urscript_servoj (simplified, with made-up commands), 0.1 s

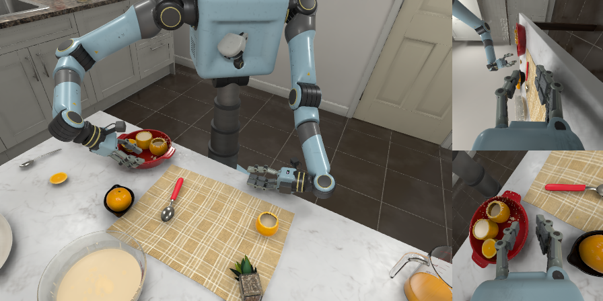R joints -7 66 95 -70 87 -79, 327 -398 841, -11 70 -71, 97 -9 -24, 34. L joints 48 -9 25 64 -109 -26, 450 -51 809, -55 -81 -17, 11 14 -98, 32. Torso joints 404. Camera 1028 -346 1454, -72 25 -65, 27 96 7
right: servoj([-0.1279, 1.1513, 1.6543, -1.2192, 1.5209, -1.3802])
right: rq_move(172)
left: servoj([0.8335, -0.1640, 0.4325, 1.1134, -1.9109, -0.4582])
left: rq_move(177)
set_torso([0.404])

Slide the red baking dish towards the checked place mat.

right: servoj([-0.1352, 1.1590, 1.6585, -1.2215, 1.5229, -1.4040])
